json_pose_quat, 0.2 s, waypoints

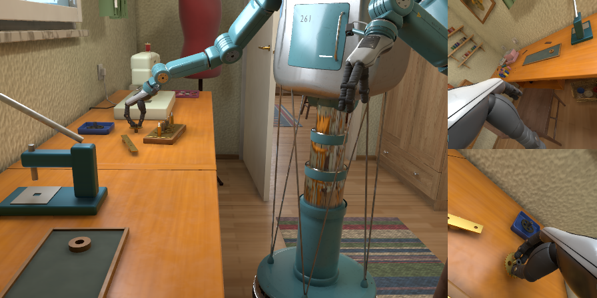R 387 -640 40, 0 0 -100, 66 -75 0, 13, tips 15 31 125, 24 59 126, 6 59 125. L 406 319 269, 0 0 -100, -98 -19 0, 96, tips 15 12 123, 21 -106 124, 4 -106 125. Base. Camera 1171 758 413, -64 -71 -29, -75 66 2
{"right": {"position": [0.387, -0.640, 0.040], "rotation": [0.000, 0.936, 0.353, -0.002], "gripper": 0.013, "thumb": [0.015, 0.031, 0.125], "index": [0.024, 0.059, 0.126], "middle": [0.006, 0.059, 0.125]}, "left": {"position": [0.406, 0.319, 0.269], "rotation": [0.000, -0.773, 0.634, -0.001], "gripper": 0.096, "thumb": [0.015, 0.012, 0.123], "index": [0.021, -0.106, 0.124], "middle": [0.004, -0.106, 0.125]}, "base": [0.000, 0.000, 0.000]}

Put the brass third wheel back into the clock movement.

{"right": {"gripper": 0.009, "thumb": [0.015, 0.030, 0.125], "index": [0.024, 0.053, 0.126], "middle": [0.006, 0.054, 0.125]}, "left": {"position": [0.407, 0.318, 0.270]}}
